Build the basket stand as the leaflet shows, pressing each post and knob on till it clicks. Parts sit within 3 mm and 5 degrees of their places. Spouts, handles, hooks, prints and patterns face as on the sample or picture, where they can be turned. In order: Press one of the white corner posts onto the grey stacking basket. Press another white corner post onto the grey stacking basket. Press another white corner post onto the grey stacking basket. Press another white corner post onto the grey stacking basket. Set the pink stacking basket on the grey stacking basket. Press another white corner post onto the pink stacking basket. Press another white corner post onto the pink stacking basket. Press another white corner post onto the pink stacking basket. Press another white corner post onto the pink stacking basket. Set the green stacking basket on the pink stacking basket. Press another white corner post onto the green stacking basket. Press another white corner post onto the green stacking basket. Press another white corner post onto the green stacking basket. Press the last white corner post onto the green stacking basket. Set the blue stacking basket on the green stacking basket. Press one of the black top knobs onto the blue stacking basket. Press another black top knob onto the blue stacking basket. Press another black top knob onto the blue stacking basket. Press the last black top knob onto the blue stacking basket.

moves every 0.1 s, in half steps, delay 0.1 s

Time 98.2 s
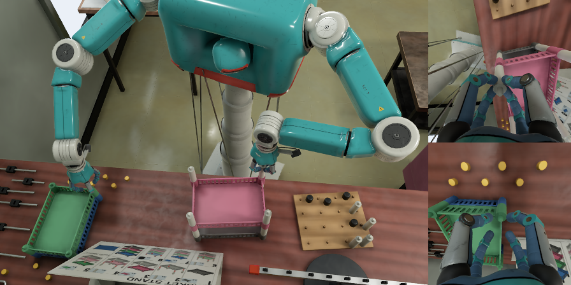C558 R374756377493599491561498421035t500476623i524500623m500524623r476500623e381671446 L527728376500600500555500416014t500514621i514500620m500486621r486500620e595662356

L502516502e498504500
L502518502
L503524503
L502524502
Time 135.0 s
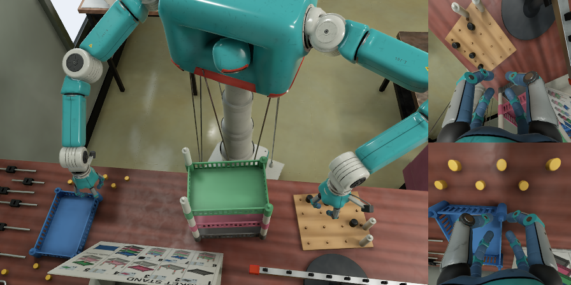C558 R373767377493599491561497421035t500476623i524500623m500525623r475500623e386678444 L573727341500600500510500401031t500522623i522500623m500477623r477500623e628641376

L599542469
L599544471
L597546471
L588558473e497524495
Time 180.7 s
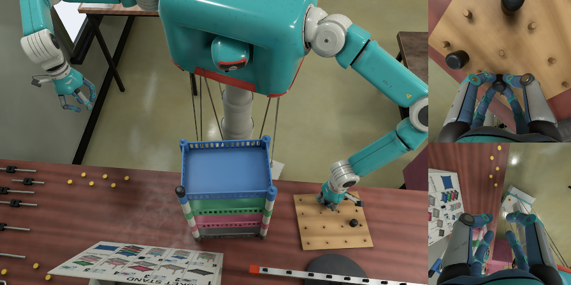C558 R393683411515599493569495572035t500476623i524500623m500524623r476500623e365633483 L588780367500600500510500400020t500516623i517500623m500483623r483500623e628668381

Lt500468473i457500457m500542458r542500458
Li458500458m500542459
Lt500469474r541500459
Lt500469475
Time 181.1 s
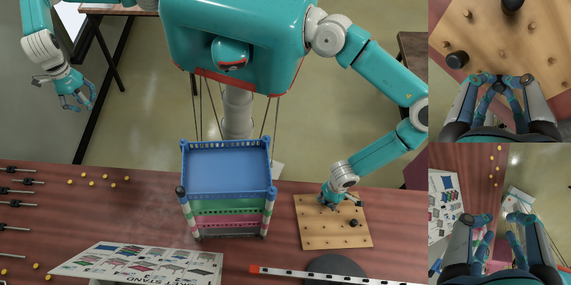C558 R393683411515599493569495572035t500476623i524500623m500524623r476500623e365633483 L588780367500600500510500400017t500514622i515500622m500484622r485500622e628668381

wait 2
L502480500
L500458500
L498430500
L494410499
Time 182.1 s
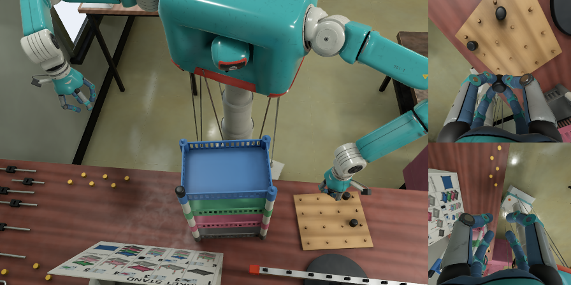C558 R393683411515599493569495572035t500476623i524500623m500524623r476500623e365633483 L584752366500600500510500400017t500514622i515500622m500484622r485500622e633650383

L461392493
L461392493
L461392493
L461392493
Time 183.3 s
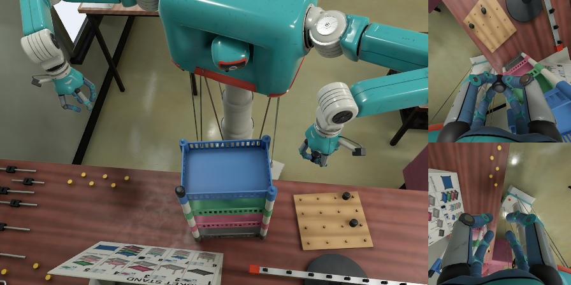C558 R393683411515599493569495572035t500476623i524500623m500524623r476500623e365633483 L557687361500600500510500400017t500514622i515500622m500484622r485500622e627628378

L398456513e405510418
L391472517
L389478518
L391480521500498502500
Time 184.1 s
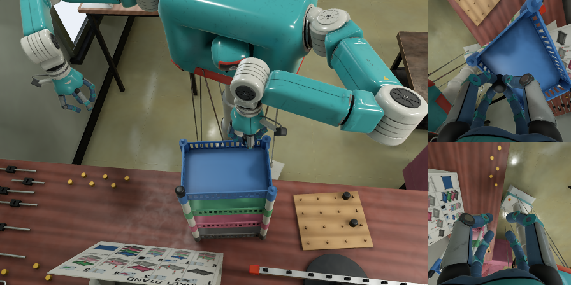C558 R393683410515599493569495572035t500476623i524500623m500524623r476500623e365633483 L509673368500600500511500401017t500514622i515500622m500484622r485500622e581630352

L391480521
L391480521
L390486523
L395496521
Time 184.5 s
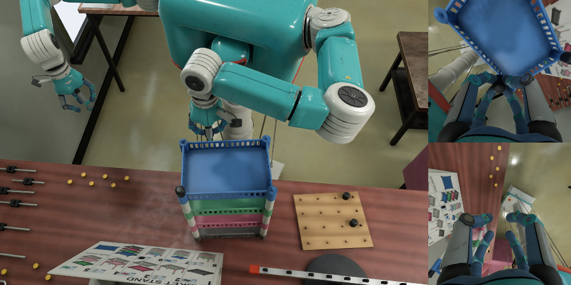C558 R393683410515599493569495572035t500476623i524500623m500524623r476500623e365633483 L485669372500600500511500401017t500514622i515500622m500484622r485500622e556628352

L419518516
L448536510
L477530505
L494514501
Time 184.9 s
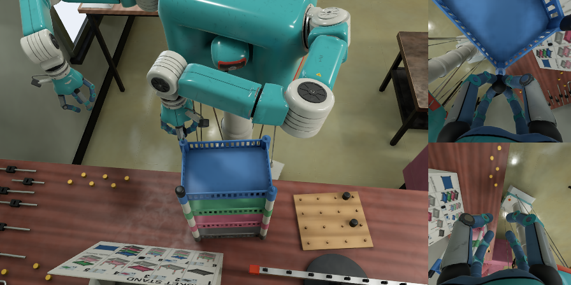C558 R393683410515599493569495572035t500476623i524500623m500524623r476500623e365633483 L469674374500600500510500401017t500514622i515500622m500484622r485500622e539629356

L502504502
L502500502
hold
hold
L502506502
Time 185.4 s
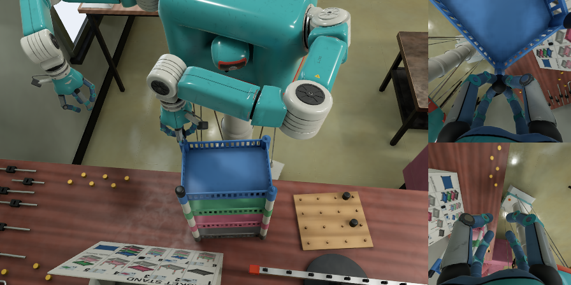C558 R393683410515599493569495572035t500476623i524500623m500524623r476500623e365633483 L469676374500600500511500401017t500514622i515500622m500484622r485500622e538630356

L500516502
L500518502
L502516502
L502516502
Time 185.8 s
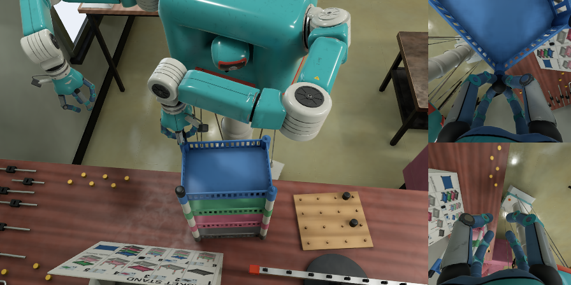C558 R393683410515599493569495572035t500476623i524500623m500524623r476500623e365633483 L469678374500600500511500401017t500514622i515500622m500484622r485500622e538632356

L502516502
L500516502
L500518502
L502518502
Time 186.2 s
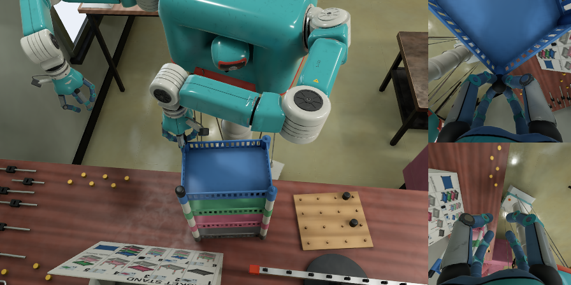C558 R393683410515599493569495572035t500476623i524500623m500524623r476500623e365633483 L469682374500600500511500401017t500514621i515500622m500484622r485500622e538634356

L502526502
L502526500
hold
hold
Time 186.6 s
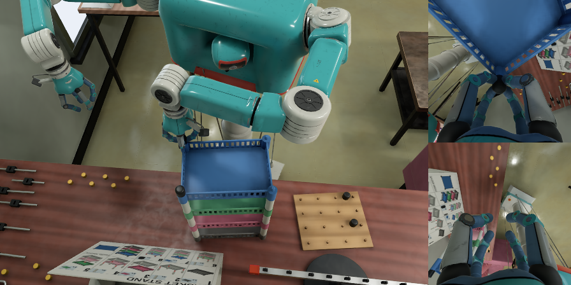C558 R393683411515599493569495572035t500476623i524500623m500524623r476500623e365633483 L469683375499600499511499401016t500514621i515500621m500484621r485500621e538634356

L502506502
L502490502
L502490502
L502490502
hold
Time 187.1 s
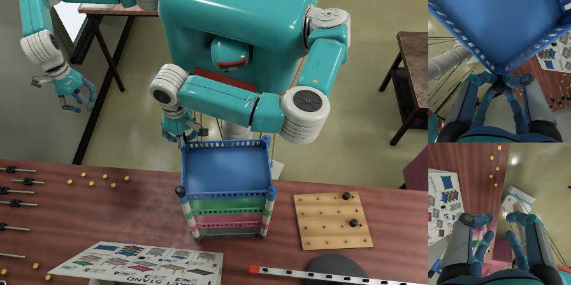C558 R393684410515599494569494572035t500476623i524500623m500524623r476500623e365633483 L469682374500600500511500401016t500514622i515500621m500484621r485500621e538634356

hold
hold
L500500502t500475482i465500472m500535472r535500472
L500502502t500491495i486500493m500514493r514500493
L502502502t500501500i501500500m500499500r499500500
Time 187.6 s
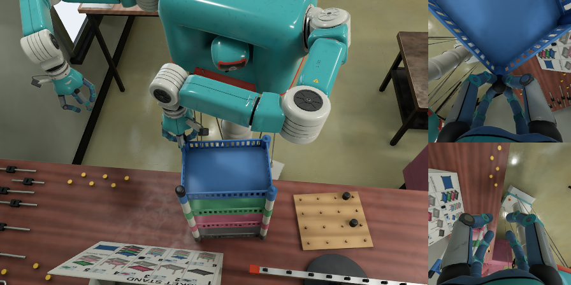C558 R393683410515599493569495572035t500476623i524500623m500524623r476500623e365633483 L469682374500600500511500401017t500514622i515500622m500484621r485500621e538634356

Lt500502500i501500500m500498500r498500500
Lt500503500i502500500m500498500r498500500
Lt500503500i503500500m500497500r497500500
Lt500505500i505500500m500495500r495500500
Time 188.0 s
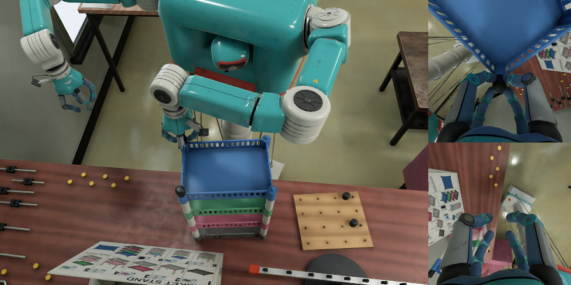C558 R393683410515599493569495572035t500476623i524500623m500524623r476500623e365633483 L469683375500600500511500401023t500518622i518500622m500481622r482500622e538634356

Lt500504501i505500501
L500494502t500503501m500497501r497500501
L500476502t500502501r498500501
L504454500
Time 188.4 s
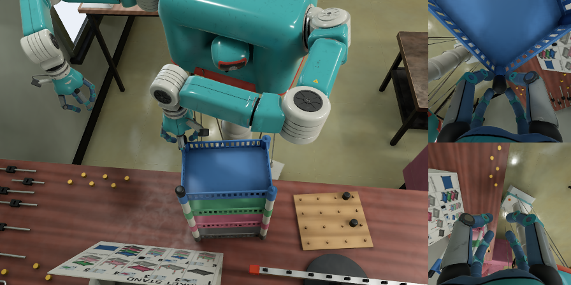C558 R393683410515599493569495572035t500476623i524500623m500524623r476500623e365633483 L469683374500600500511500401032t500522623i523500623m500477622r477500623e538634356

L525440495500498500500i501500500
L548440488500496500500
L577462479500494500500
L598490472500492500500
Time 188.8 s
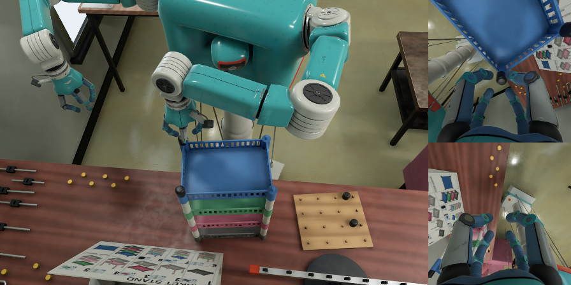C558 R393683411515599493569494572035t500476623i524500623m500524623r476500623e365633483 L473672373500600500512500401034t500523623i524500623m500476623r476500623e543628355

L606510471500490498500
L606516473500490498500
L606516475500490500500
L608516477500490500500
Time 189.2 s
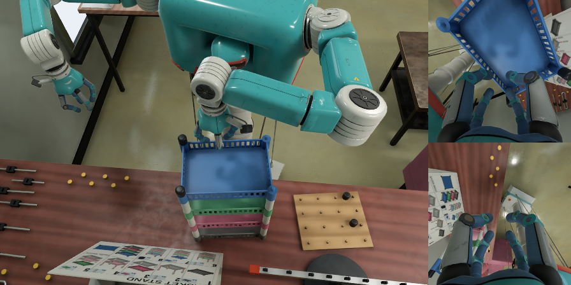C558 R393683410515599493569494572035t500476623i524500623m500524623r476500623e365633483 L495673367500600500519500402034t500523623i524500623m500476623r476500623e565629351

L609518481500492500500
L609518483500492500500
L608518487500490498500
L608518491500490498500
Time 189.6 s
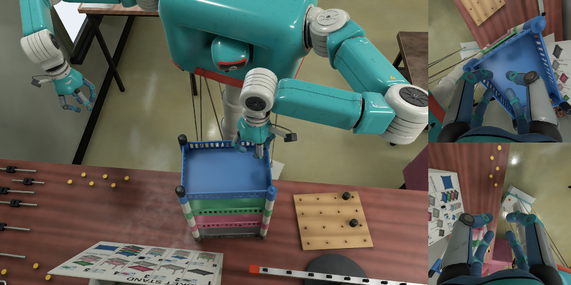C558 R393683410515599493569494572035t500476623i524500623m500524623r476500623e365633483 L518677362499600500525500403034t500523623i524500623m500476623r476500623e590631353

L607516495500492500500
L609516499500492500500
L610518504500490500500
L610518508500490498500
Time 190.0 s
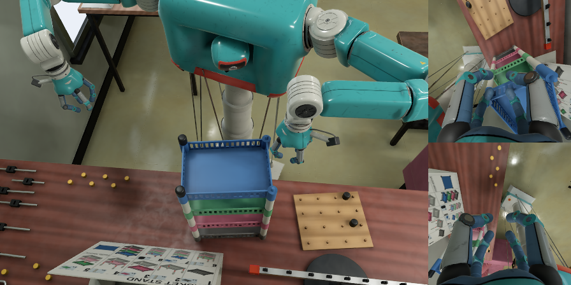C558 R393683410515599493569494572035t500476623i524500623m500524623r476500623e365633483 L542681361499600500532500405034t500523623i524500623m500476623r476500623e614630366

L607516511500490498500
L607516513500490500500
L609518518500492500500
L608518521500492500500
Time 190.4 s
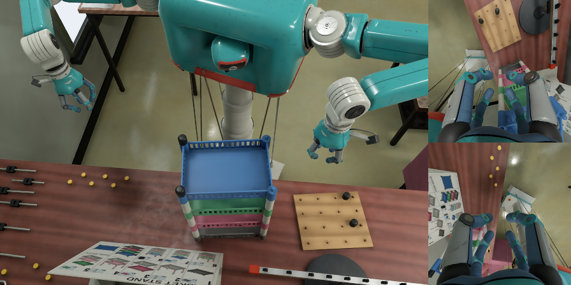C558 R393683410515599494569494572035t500476623i524500623m500524623r476500623e365633483 L565685363500600500539500408034t500523623i524500623m500476623r476500623e632622388

L608516523500490498500e522446618
L606518523500490498500e511456608
L602526525500490500500
L598540524500490500500
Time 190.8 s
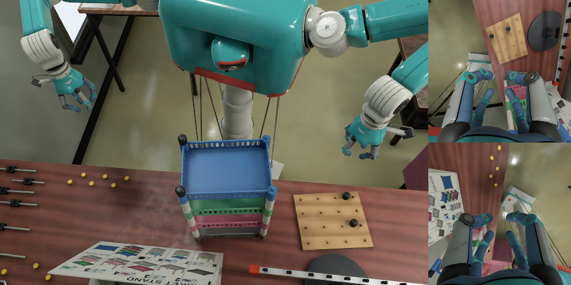C558 R393683411515599493569494572035t500476623i524500623m500524623r476500623e365633483 L588690367500600500545500411034t500523623i524500623m500476623r476500623e638610413

L576562520500492500500
L553586513500492500500
L528602505500490498500
L508606501500490498500
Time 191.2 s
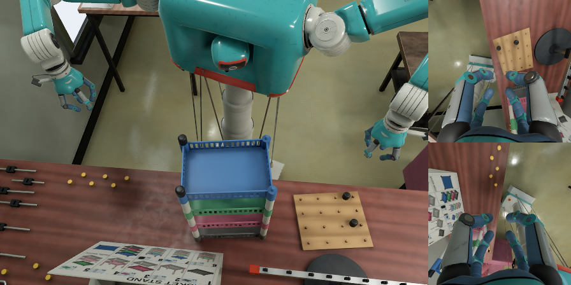C558 R393683411515599493569495572035t500476623i524500623m500524623r476500623e365633483 L605703372499600500551500414034t500523623i524500623m500476623r476500623e637606420

L500608500500490500500
L500608502500490500500
L500608502500490500500
L498608500498492500500
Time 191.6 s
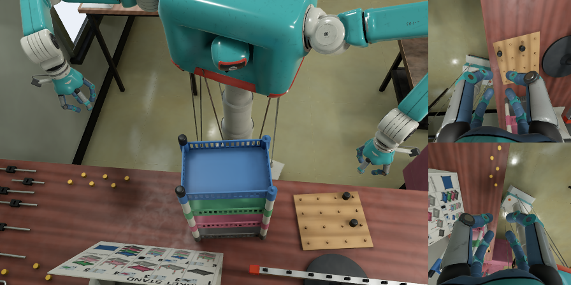C558 R393683411515599493569495572035t500476623i524500623m500524623r476500623e365633483 L606727372500600501557500418034t500523623i524500623m500476623r476500623e638617404

L500608500498492500500
L500606500500490500500
L500608500500490500500e486588450
L500606500498490500500e481588455
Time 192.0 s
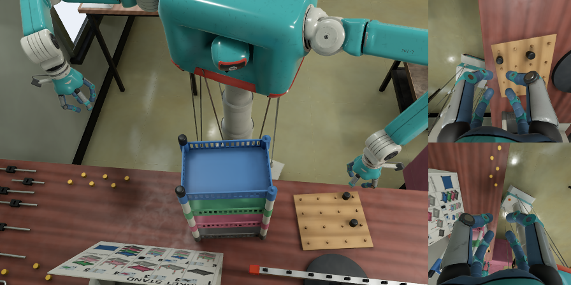C558 R393683411515599493569495572035t500476623i524500623m500524623r476500623e365633483 L606751372500600500562501422034t500523623i524500623m500476623r476500623e637635390

L500590500
L500570502500496500500
L500542502
L500518500
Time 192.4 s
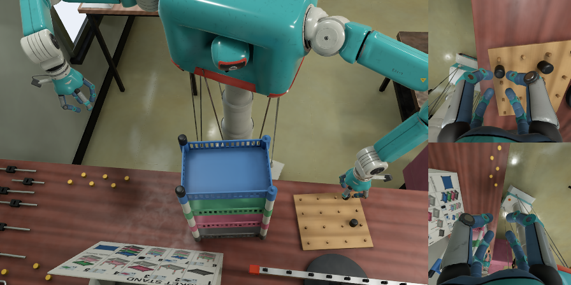C558 R393683410515599493569495572035t500476623i524500623m500524623r476500623e365633483 L606771372500600500566501425034t500523623i524500623m500476623r476500623e633651383

hold
hold
hold
L502508500
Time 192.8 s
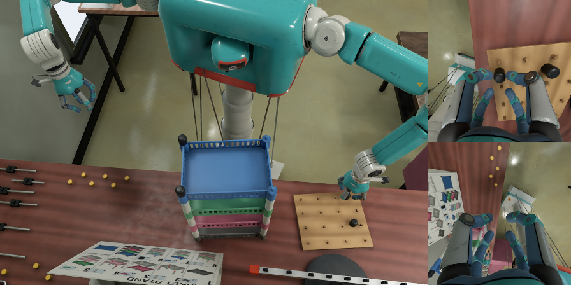C558 R393683411515599493569495572035t500476623i524500623m500524623r476500623e365633483 L606774372500600500566500425034t500523623i524500623m500476623r476500623e633654383

L502520498
L500526498
L500524500
L500514502
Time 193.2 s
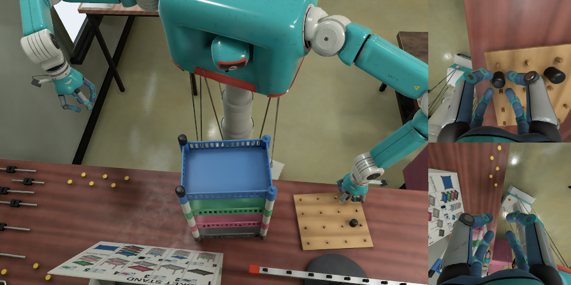C558 R393683410515599493569495572035t500476623i524500623m500524623r476500623e365633483 L606778372500600500566500425034t500523623i524500623m500476623r476500623e632657382

hold
hold
Lt500496500i496500500m500504500r504500500
Lt500491500i491500500m500509500r509500500
Lt500490496i486500494m500514494r514500494
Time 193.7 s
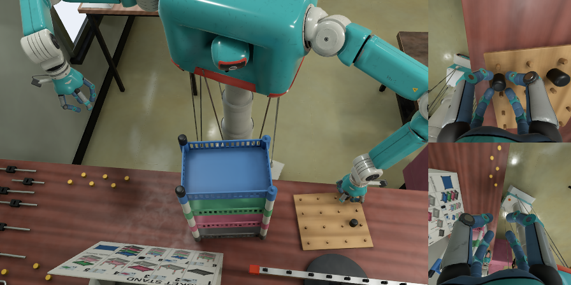C558 R393683411515599493569495572035t500476623i524500623m500524623r476500623e365633483 L606780372500600500566500425030t500521623i522500623m500478623r478500623e631659382

Lt500497500i497500500m500503500r503500500
Lt500496499i494500498m500506498r505500498
Lt500482491i475500486m500525486r524500486
Lt500471479i461500467m500539467r539500467
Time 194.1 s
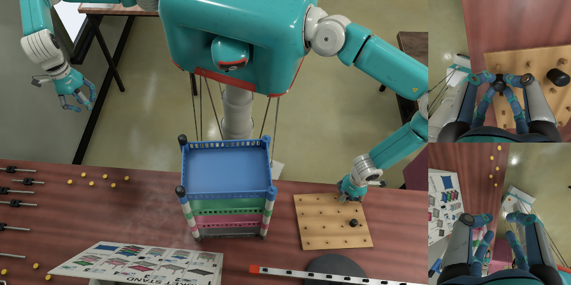C558 R393683411515599493569495572035t500476623i524500623m500524623r476500623e365633483 L606780372500600500566500425020t500516623i517500623m500483623r483500623e632659382

Lt500468472i458500457m500542457r542500458
Lt500468473i458500458m500542458r541500459
Lt500469474i459500459
hold
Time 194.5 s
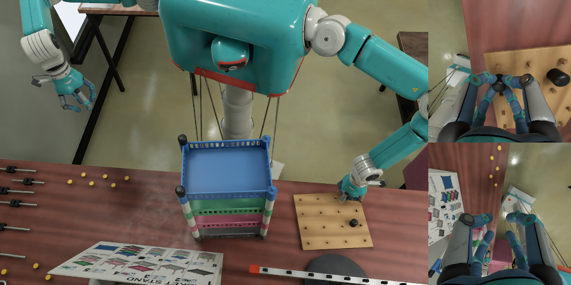C558 R393683411515599493569495572035t500476623i524500623m500524623r476500623e365633483 L606780372500600500566500425016t500514622i515500622m500484622r485500622e632659382

hold
L502480500
L500458500
L494432497e511444505
L486412496e511430507
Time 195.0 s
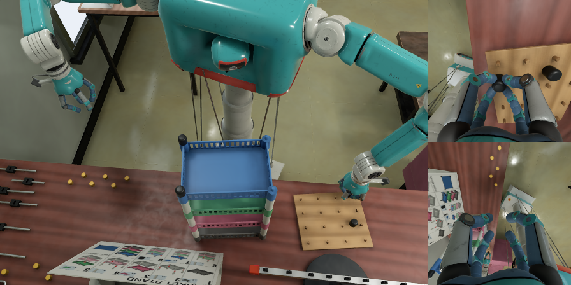C558 R393683411515599493569495572035t500476623i524500623m500524623r476500623e365633483 L606774372500600500567500425016t500514622i515500622m500484622r485500622e633656383

L475400491e510424513
L460398483e506432513
L444404477
L435410472
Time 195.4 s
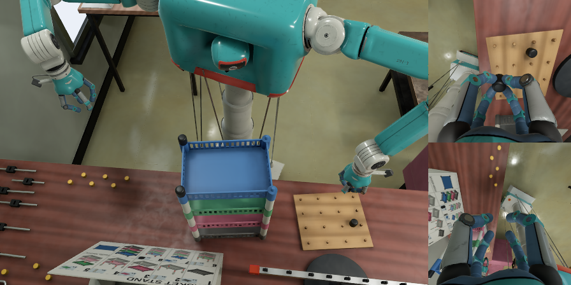C558 R393683411515599493569495572035t500476623i524500623m500524623r476500623e365633483 L599753369500600500567500425016t500514622i515500622m500484622r485500622e635640385

L433414472
L431414471
L431414471
L431416471
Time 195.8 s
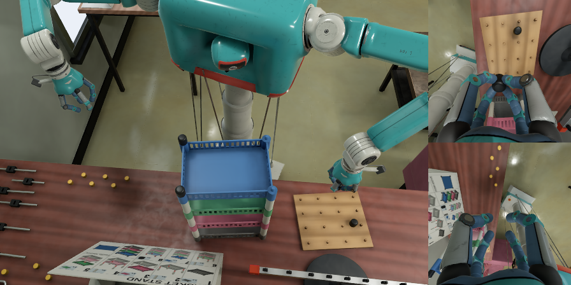C558 R393683411515599493569495572035t500476623i524500623m500524623r476500623e365633483 L584735362500600500567500425016t500514622i515500622m500484622r485500622e634633385

L429416469
L429414469
L429414471500498500500
L431414471
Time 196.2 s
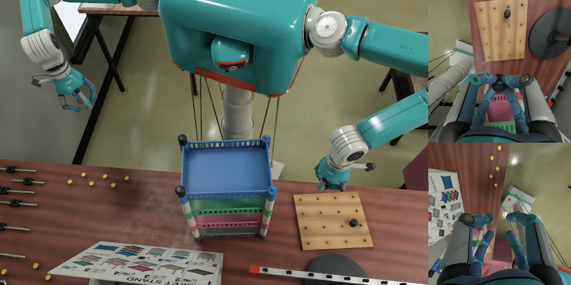C558 R393683410515599493569495572035t500476623i524500623m500524623r476500623e365633483 L569717355500600500567500425016t500514622i515500622m500484622r485500622e630631381

L431414471e463488461
L431416469e455486458
L431416469
L429414471
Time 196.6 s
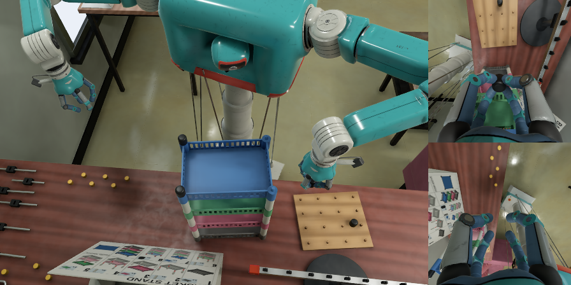C558 R393684411515599493569495572035t500476623i524500623m500524623r476500623e365633483 L554699349500600500567500426016t500514622i515500622m500484622r485500622e622629372

L431414471
L431414471
L429416471
L431424471
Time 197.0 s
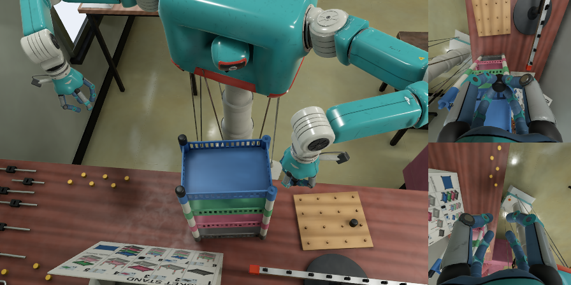C558 R393683410515599493569495572035t500476623i524500623m500524623r476500623e365633483 L539681342500600500567500426016t500514622i515500622m500484622r485500622e610626363

L440458476
L454494482
L475510489
L494508497
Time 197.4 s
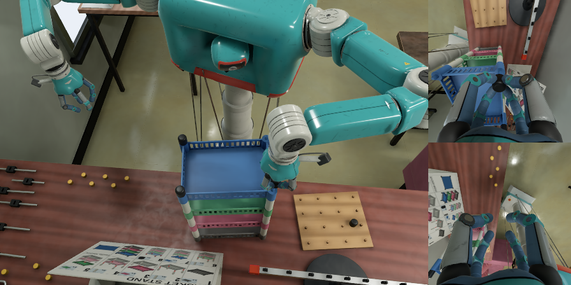C558 R393683410515599493569495572035t500476623i524500623m500524623r476500623e365633483 L527674337500600500567500426016t500514622i515500622m500484622r485500622e597625357

L502504502
hold
hold
hold
L502506502
